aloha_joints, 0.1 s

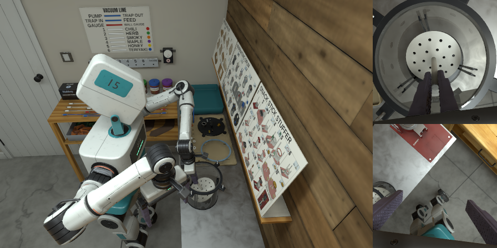R joints 162 50 -126 88 -49 115 -101, 359 -338 1295, 0 0 -100, -72 -70 0, 128. L joints 120 8 -116 106 -78 65 -81, 418 5 989, 21 3 -98, 14 -99 0, 13. Torso joints 395. Base. Camera 481 -702 1997, -11 75 -66, 99 15 -1
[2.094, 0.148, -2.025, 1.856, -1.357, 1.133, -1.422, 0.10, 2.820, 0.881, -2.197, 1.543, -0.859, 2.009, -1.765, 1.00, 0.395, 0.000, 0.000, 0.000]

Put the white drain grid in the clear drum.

[2.079, 0.153, -2.015, 1.822, -1.325, 1.151, -1.468, 0.00, 2.819, 0.881, -2.197, 1.543, -0.860, 2.008, -1.765, 1.00, 0.395, 0.000, 0.000, 0.000]
